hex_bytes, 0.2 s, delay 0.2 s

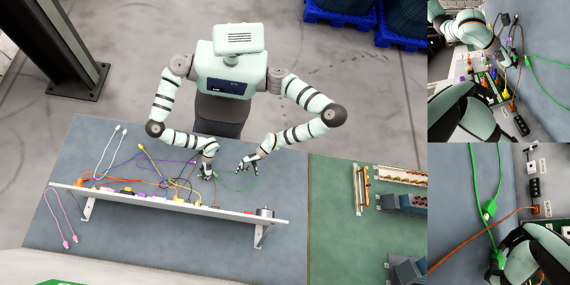R 11 1286 290, -47 87 -16, 33 0 -95, 6, tips 15 26 91, 15 52 92, 5 37 55. L 230 1130 269, -5 64 -77, 100 0 -7, 61, tips 13 11 103, 13 -89 104, 6 -36 62. Base. Camera 1290, 6 93 35, 100 -6 0

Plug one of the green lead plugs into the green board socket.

65A7E96C27337FF6A2FFF7FC7B282E7FA84582E8008077F174E5EE8C87FD7888003F4800800800800800800800800800800800800
